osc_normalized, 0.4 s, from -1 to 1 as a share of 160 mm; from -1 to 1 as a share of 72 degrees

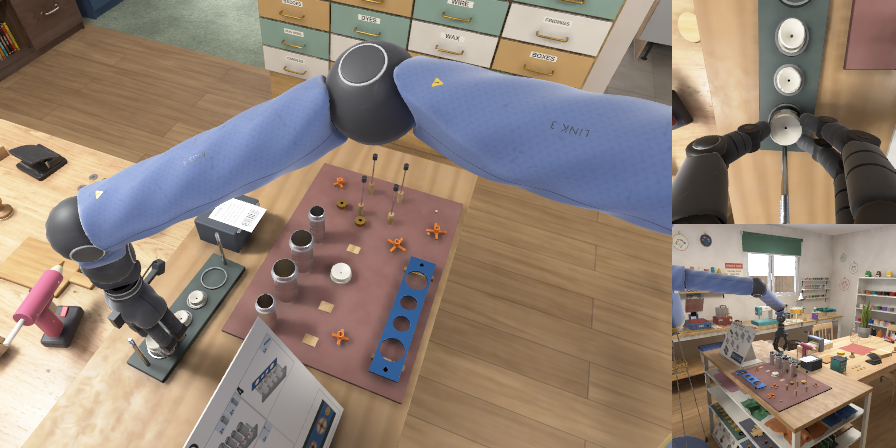R 889 132 60, 1 1 -100, -96 -27 -1, 35, tips 0 -29 176, 15 29 178, -15 29 178. Base. Camera 366 212 909, 41 -49 -77, -75 -66 2

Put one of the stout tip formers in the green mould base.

[-0.001, -0.005, -0.104, 0.000, 0.000, 0.000, 0.74, 0.000, 0.000, 0.000, 0.000, 0.000, 0.000, 0.000, 0.000, 0.000, 0.000, 0.000, 0.000]
